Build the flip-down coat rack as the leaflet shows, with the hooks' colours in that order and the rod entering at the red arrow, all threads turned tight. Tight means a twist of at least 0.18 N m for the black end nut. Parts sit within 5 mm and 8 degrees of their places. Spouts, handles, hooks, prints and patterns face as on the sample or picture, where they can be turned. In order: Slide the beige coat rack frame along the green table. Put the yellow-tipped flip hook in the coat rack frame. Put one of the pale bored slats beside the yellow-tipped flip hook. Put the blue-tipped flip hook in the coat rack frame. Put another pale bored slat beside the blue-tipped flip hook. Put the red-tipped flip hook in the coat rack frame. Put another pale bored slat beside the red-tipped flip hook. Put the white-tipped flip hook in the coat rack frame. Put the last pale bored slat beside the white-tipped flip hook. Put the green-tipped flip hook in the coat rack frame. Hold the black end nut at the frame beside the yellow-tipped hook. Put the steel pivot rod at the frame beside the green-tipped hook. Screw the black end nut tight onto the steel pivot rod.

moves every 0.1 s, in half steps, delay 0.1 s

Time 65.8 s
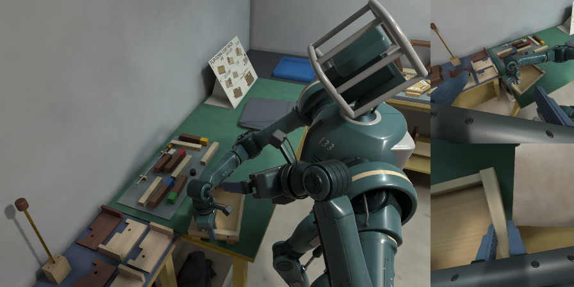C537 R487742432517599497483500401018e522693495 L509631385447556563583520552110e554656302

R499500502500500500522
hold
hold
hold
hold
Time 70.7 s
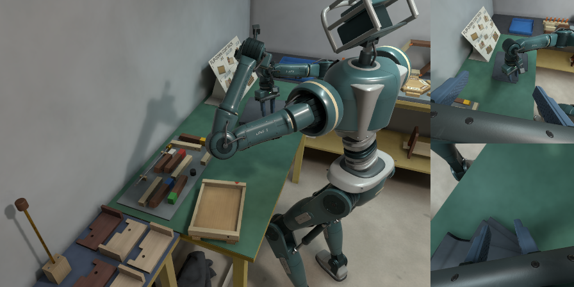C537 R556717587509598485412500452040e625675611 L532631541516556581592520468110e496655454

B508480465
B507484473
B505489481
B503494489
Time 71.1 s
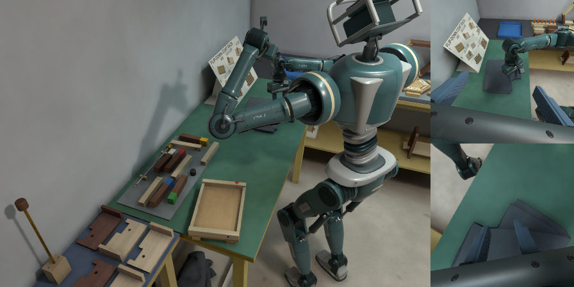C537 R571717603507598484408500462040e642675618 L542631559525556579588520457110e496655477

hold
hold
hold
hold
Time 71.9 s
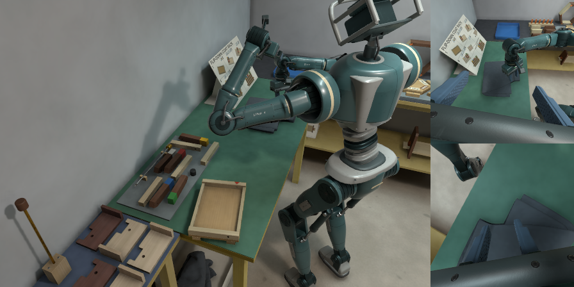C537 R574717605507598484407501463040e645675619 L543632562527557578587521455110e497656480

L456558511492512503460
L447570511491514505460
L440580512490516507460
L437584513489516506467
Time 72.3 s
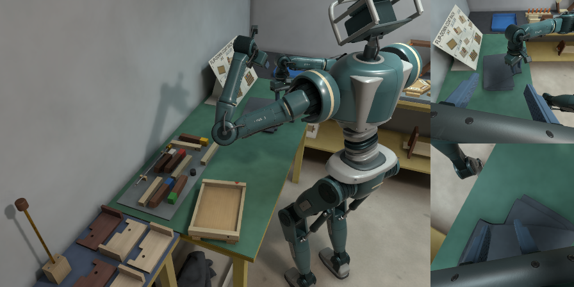C537 R574717605507598484407501464040e645675619 L534643564532561573583520447074e499669481

L437584513489516504500
L437584513490516507500
L438582511490516507500
L438582511489518506500
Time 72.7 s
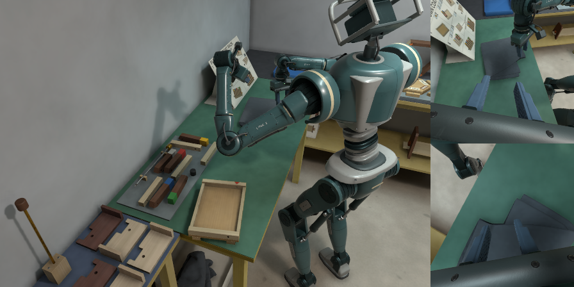C537 R574717605507598484407501463040e645675619 L520662567538567563574518436041e504679480

L435584512488518508500
L435584512489522510500
L436582510487528514500e485478518
L435584508483536519500e481472533
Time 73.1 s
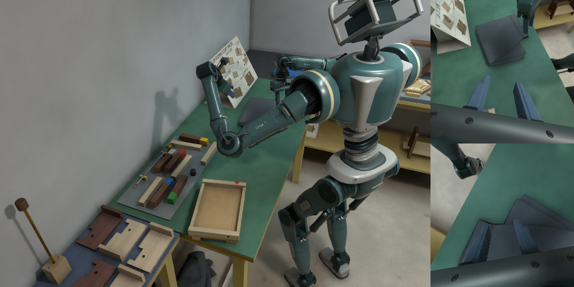C537 R574717605507599484407501464040e645675619 L506680569543574551563516424041e504681482

L433584507481542522500e479468545
L433586507482546525500e481470555
L431584506484550530500e485472557
L434580505485552533500e490478559
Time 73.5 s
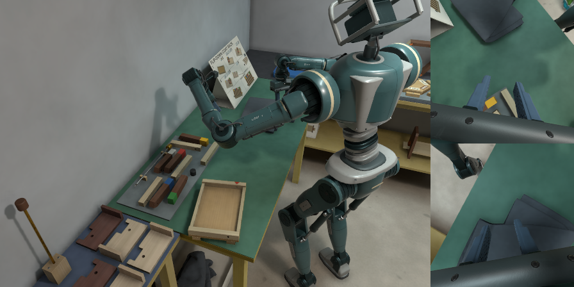C537 R574717605507599484407501464040e645674619 L492699571543586527534512407041e500674491

L435576508489552534500
L437572508492554536500
L441566508496552538500
L449556510499546535500
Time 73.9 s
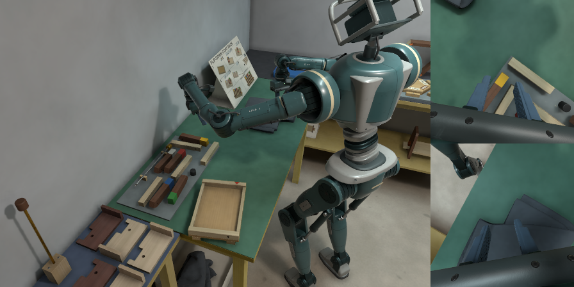C537 R574717605507599484407501463040e645675619 L478716572526596504493506400041e499672503

L458546510502540529500
L470532508502530521500
L480520504500518513500
L492508503501508507500
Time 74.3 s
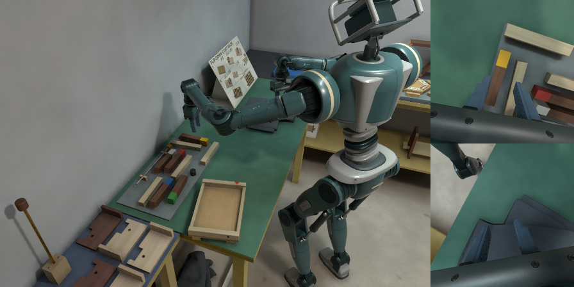C537 R574717605507599484407501463040e645675619 L469726573506600498463501407041e500673507

L499504502
L500500500500500500500
L500500500
L500502500
L498510504
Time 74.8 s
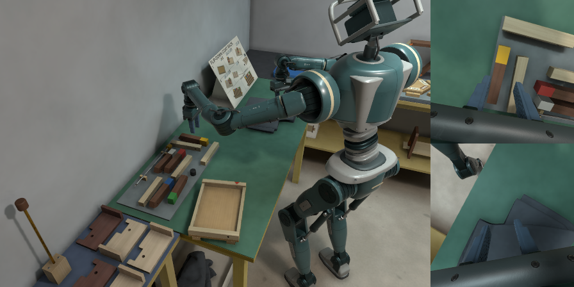C537 R574717605507598484407501464040e645675619 L468727573503600498459500409041e500673507

L495520506
L490534513
L486544516
L489546515
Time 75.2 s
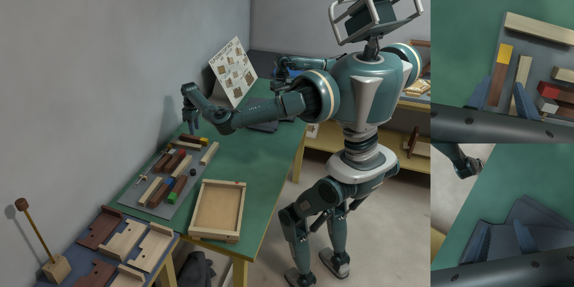C537 R574717605507598484407501464040e645675619 L466732575503600498459500409041e501674509

L491540509
L496532505
L499522502
L497512501
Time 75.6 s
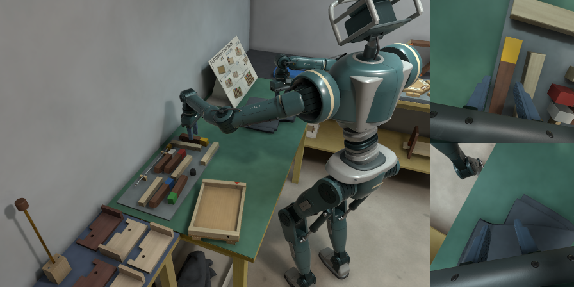C537 R574717605507598484407501463040e645675619 L464740577503600498459500409041e503676515

hold
L500500500
hold
L500500500500500500460
L500500500
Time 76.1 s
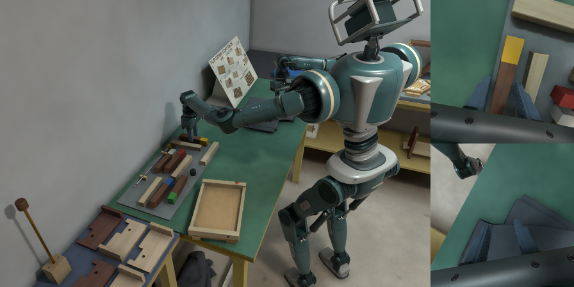C537 R574717605507598484407501464040e645675619 L464742577503600498459500409041e503677515

hold
hold
hold
hold
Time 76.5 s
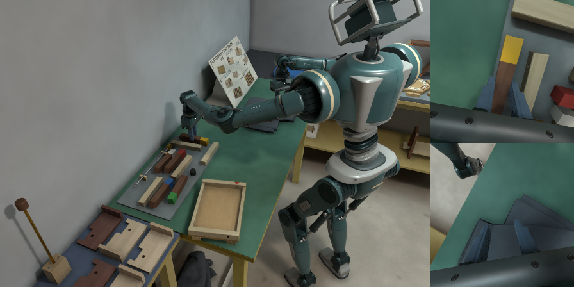C537 R574717605507598484407501464040e645675619 L464742577503600498459500409024e503677515

L500496500
L500484500
L500466500
L500442496501498498500
L501424487501492498500
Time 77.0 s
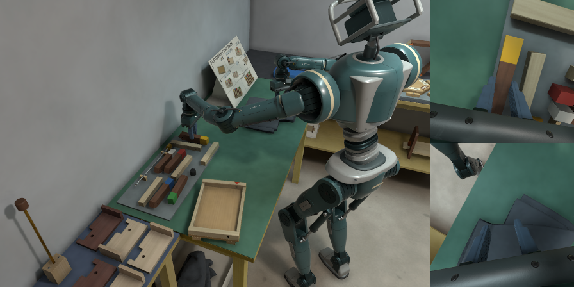C537 R574717605507598484407501463040e645675619 L464739577503600498459500409024e502675514

L506432459500470500500
L511454428500448500500
L513478409500436500500e490496397
L513494405498432499500
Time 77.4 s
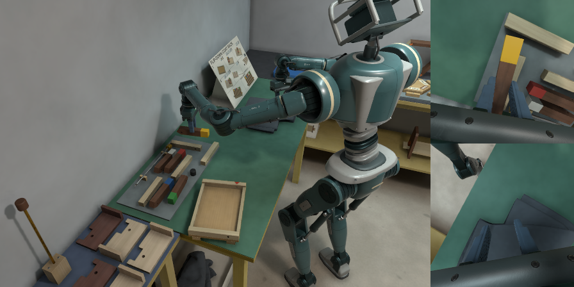C537 R574717605507598484407501464040e645675619 L465725569503600500480500402024e499671502

L513502405498430499500
L512502407500430500500
L512502407500432500500
L512502407501432498500
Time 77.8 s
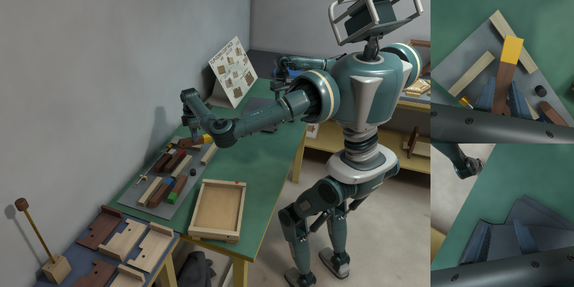C537 R574717605507598484407501464040e645675619 L468725548503600501531500405024e499666479

L512500407501432498500
L512500407500432500500
L512500407500432500500
L512502407500430500500
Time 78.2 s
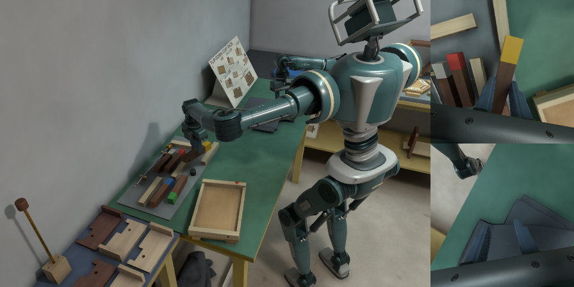C537 R574717605507598484407501464040e645675619 L471725527502600503574500432024e502645462

L510502406500430500500
L510502406500432500500
L510500406500432500500
L510500406500432500500
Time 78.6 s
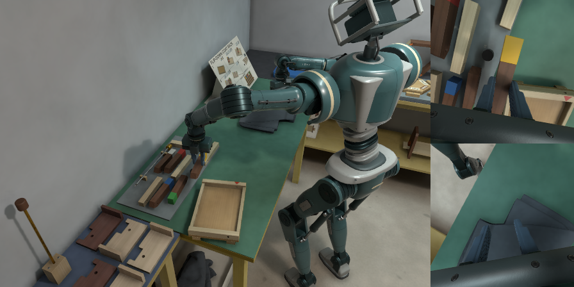C537 R574717605507598484407501464040e645675619 L474726506500600504598500479024e508622458

L510502406500432500500
L511502404500432500500
L513502405500432500500
L513502405500432500500
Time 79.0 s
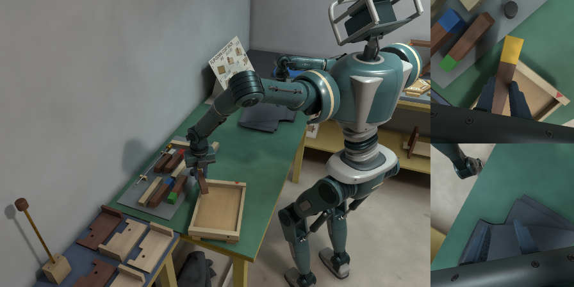C537 R574717605507598484407501464040e645675619 L477726486499600504595500530024e515612455

L510502406500432500500
L511502404500434500500
L513502405500434500500
L512502407500434500500
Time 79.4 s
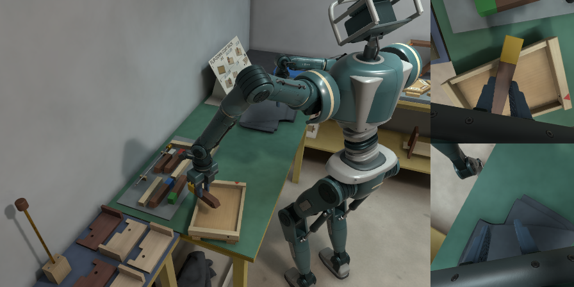C537 R574717605507598484407501464040e645675619 L480727465497600503568500574024e520608452

L510500415501440498500
L509500427501448498500
L506502448498462499500
L504502467498476499500
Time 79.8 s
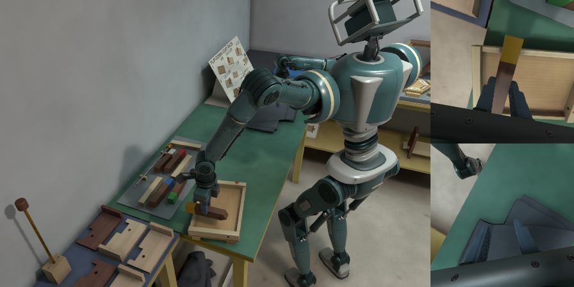C537 R574717605507598484407501464040e645675619 L482727446497600502528499596024e524608448

L503500484500490500500
hold
hold
L499500502500500500500
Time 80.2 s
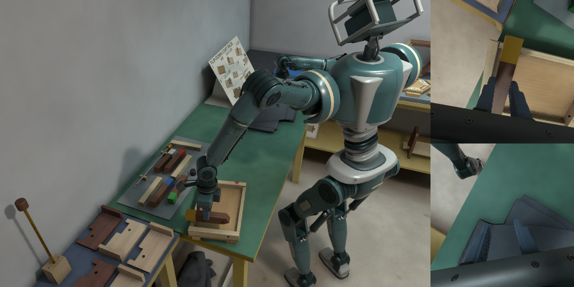C537 R574717605507598484407501464040e645675619 L483727442497600501517500598024e525608447

L503500499
L525506489499500497500
L543514482499502497500
L533520486
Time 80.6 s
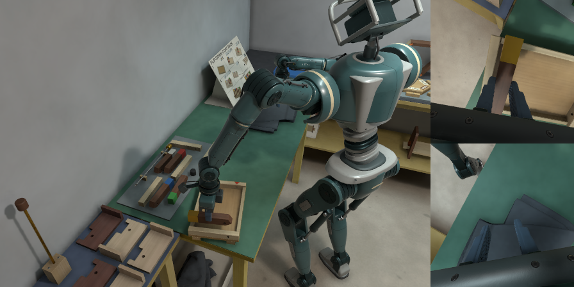C537 R574717605507598484407501464040e645675619 L486729440498600500517500598024e525608447

L511522494
L502524501
L499524502
L496522498
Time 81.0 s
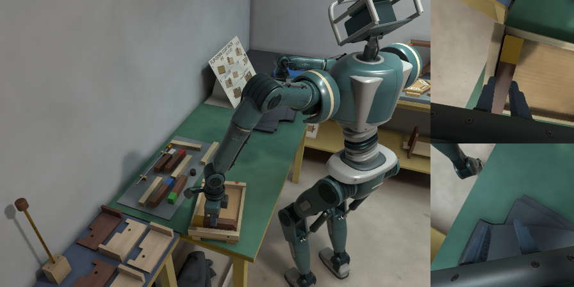C537 R574717605507598484407501463040e645675619 L489733440498600500518500598024e525610446

L494518495
L495512498
L499506497
L499502497
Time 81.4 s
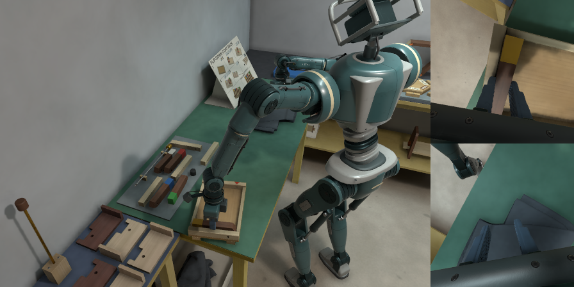C537 R574717605507598484407501463040e645675619 L488737439498600500518500598024e523614445

L499502497
hold
hold
hold
L500500500500500500517
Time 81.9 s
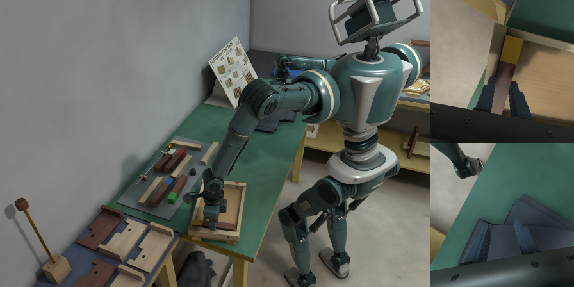C537 R574717605507598484407501464040e645675619 L488737439498600500518500598024e523614445

hold
hold
hold
hold
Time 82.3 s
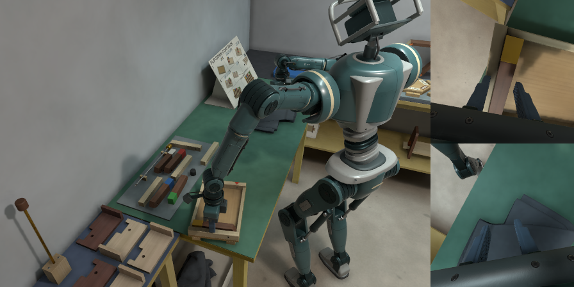C537 R574717605507598484407501464040e645675619 L488737439498600500518500598041e523614445

hold
L500492500
L499476502
L493468516501508503500
L478470543503524508500
L461480570506540511500
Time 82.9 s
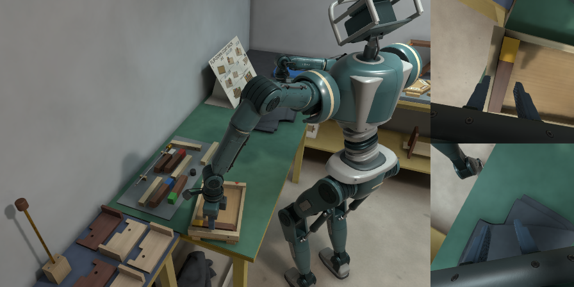C537 R574717605507598484407501463040e645675619 L487733440497600501520500598041e524611445

L449490589506550516500
L445498600510556518500
L448500604511560518500
L448500604514562517500
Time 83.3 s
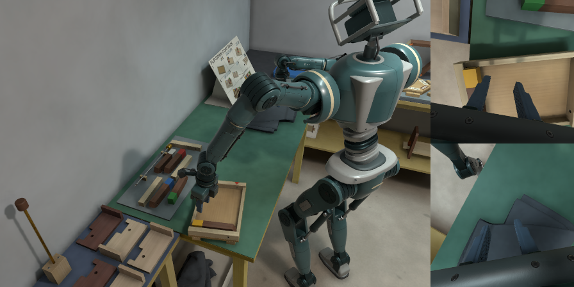C537 R574717605507598484407501464040e645675619 L477731458488599509553499585041e523611447

L451498603518564515500
L455498603520564514500
L457500604521564512500
L459500604520564509500
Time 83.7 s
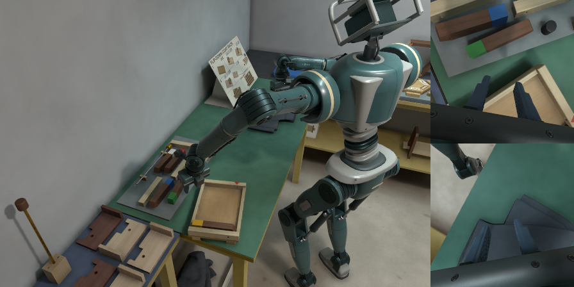C537 R574717605507598484407501463040e645675619 L466730481485595528586499550041e520622443

L463500606522564506500
L465500605523564502500
L466498603524564500500
L472498595522560499500
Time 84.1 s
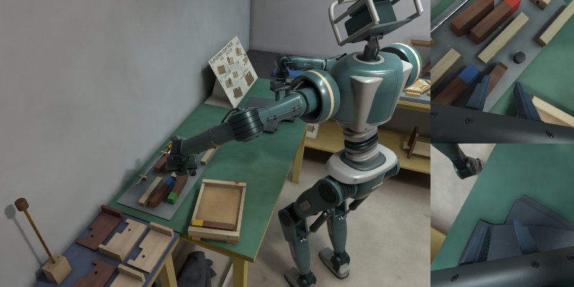C537 R574717605507599484407501463040e645675619 L458730504500588547600498504041e512638448

L478498582520554500500
L482498564516542499500
L489498543512528499500
L494500523506516501500
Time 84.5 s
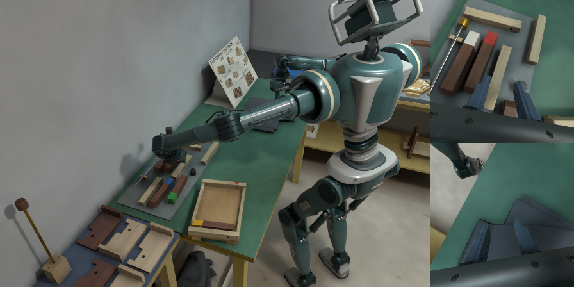C537 R574717605507599484407501464040e645675619 L452730522522580555593499464041e501649464

hold
hold
hold
hold
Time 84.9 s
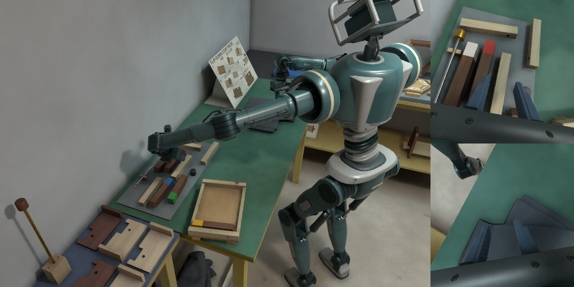C537 R574717605507598484407501464040e645675619 L452730525526579556591500458041e500652469

hold
L498500499
hold
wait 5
Le503508499
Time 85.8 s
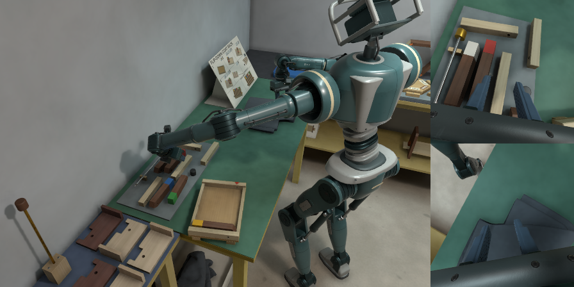C537 R574717605507598484407501463040e645675619 L451730525526579556591500458041e500652469

hold
L499500497e504512495
Le505512494
hold
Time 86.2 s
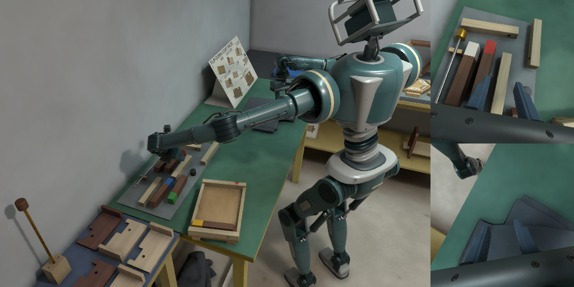C537 R574717605507598484407501463040e645675619 L451730524526579556591500458041e500653468

L499498502e501510498
L498498504500502500500e503516499
Le503512499
Le503510497
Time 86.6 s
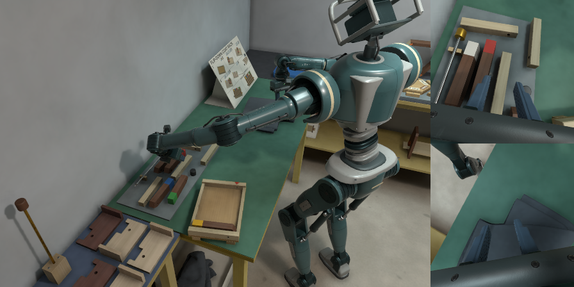C537 R574717605507598484407501464040e645675619 L451730524526579556590500457041e501656467

Le504514495
L502500501e505516494
Le508518493
Le507522494
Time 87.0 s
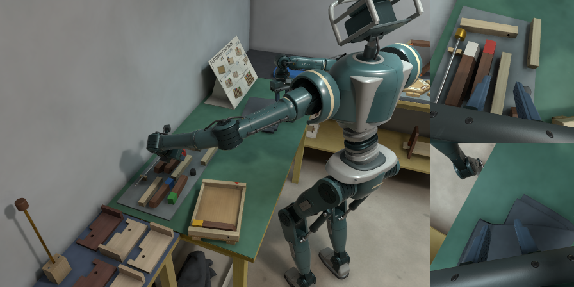C537 R574717605507598484407501464040e645675619 L451730524526579556591500458041e501658466

Le505526498
L499498502e507528499
Le509532500
Le511536501
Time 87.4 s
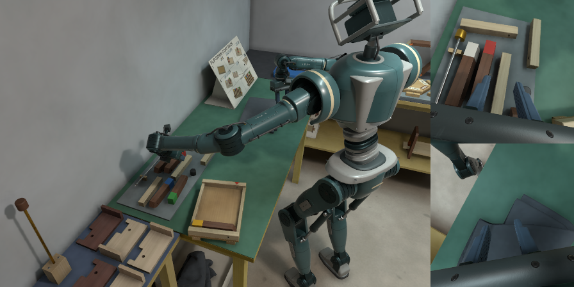C537 R574717605507598484407501464040e645674619 L451730524526579556591500458041e503664466

Le512538503
L500500500e512540508
Le513540510
L500502500e511540514
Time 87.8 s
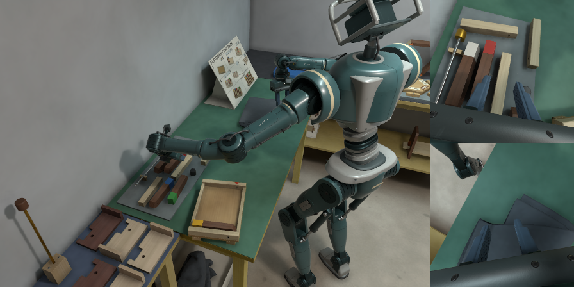C537 R574717605507598484407501464040e645674619 L451730524526579556591500458041e505672466

Le512540517
L500500500e512540521
L501500498e510534522
Le507518514
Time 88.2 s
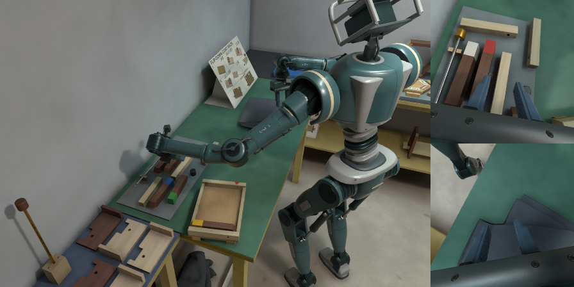C537 R574717605507598484407501464040e645675619 L451730524526579556591500458041e508681470

hold
hold
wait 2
L504508506500500500494
L508520512
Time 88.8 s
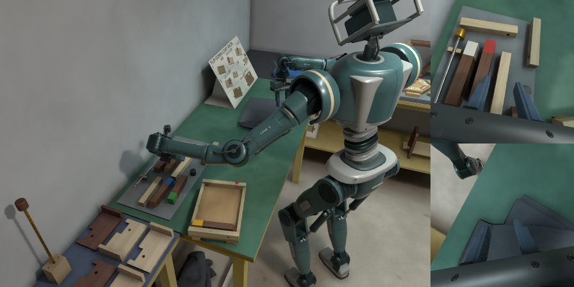C537 R574717605507598484407501464040e645675619 L451730524526579556591500458041e509683472

L512532517498498499500
L511538518
L509538515
L503534508
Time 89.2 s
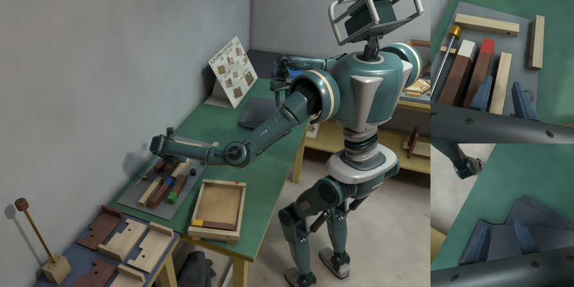C537 R574717605507598484407501464040e645675619 L453736528526579556591500458035e510686473

L501530503
L501526498
L500522500
L500520500
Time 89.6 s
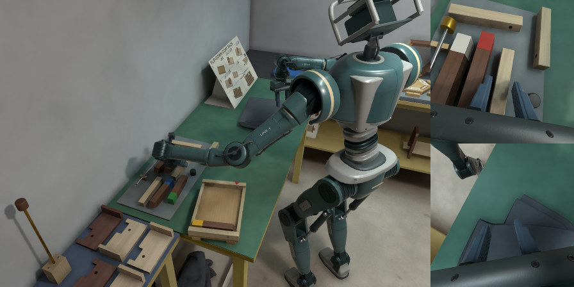C537 R574717605507598484407501463040e645674619 L454742529526579556591500458035e510688475

hold
hold
L500500500
hold
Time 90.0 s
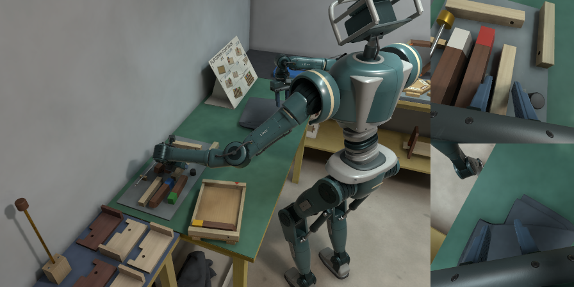C537 R574717605507598484407501463040e645674619 L454745529526579556591500458035e510688476

L500500500500500500465
hold
hold
hold
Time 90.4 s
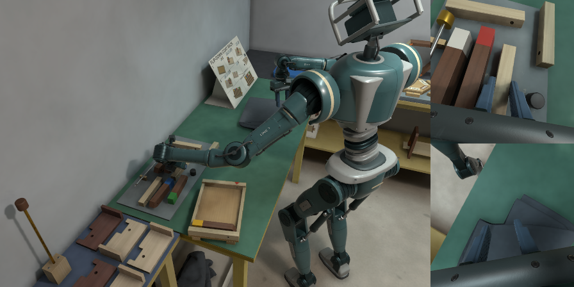C537 R574717605507598484407501464040e645675619 L454745529526579556591500458024e510688476

L500498500
L500486500
L500470500
L502450496500498500500
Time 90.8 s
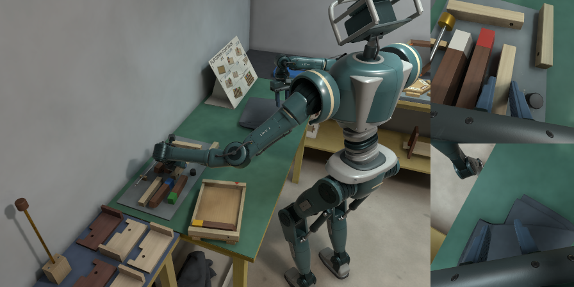C537 R574717605507598484407501464040e645675619 L454743529526579556591500458024e510688476

L507436490500492500500e512496464
L518440471500478500500e537516442
L530458450500464500500e562528423
L536476431501454498500e585536416
